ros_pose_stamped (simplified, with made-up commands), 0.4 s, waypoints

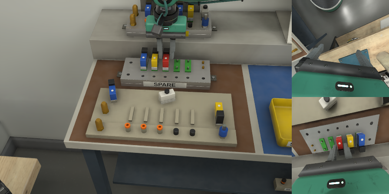R 689 -319 61, 0 0 -100, 82 57 0, 23. L 497 315 220, 0 0 -100, 0 100 0, 110. Base. Camera 226 255 636, 49 -50 -72, -75 -66 -5
right_pose: {position: {x: 0.6893, y: -0.3193, z: 0.0611}, orientation: {x: -0.462, y: -0.887, z: 0.001, w: 0.000}}
right_gripper: {position: 0.0233}
left_pose: {position: {x: 0.4974, y: 0.3153, z: 0.2200}, orientation: {x: 0.000, y: -1.000, z: 0.000, w: 0.001}}
left_gripper: {position: 0.1100}
base: {forward: 0.0000, left: 0.0000, turn_left: 0.000}

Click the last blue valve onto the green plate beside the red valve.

right_pose: {position: {x: 0.6918, y: -0.3093, z: 0.0885}, orientation: {x: -0.457, y: -0.890, z: 0.001, w: 0.000}}
right_gripper: {position: 0.0263}
left_pose: {position: {x: 0.4972, y: 0.3154, z: 0.2200}, orientation: {x: 0.000, y: -1.000, z: 0.000, w: 0.001}}
